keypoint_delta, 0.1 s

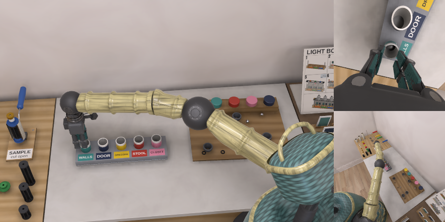R -358 1462 1132, 0 100 0, 9 0 -100, 34. Base. Camera 1551, 0 75 66, 100 0 0

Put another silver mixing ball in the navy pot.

R502498501 B500500500
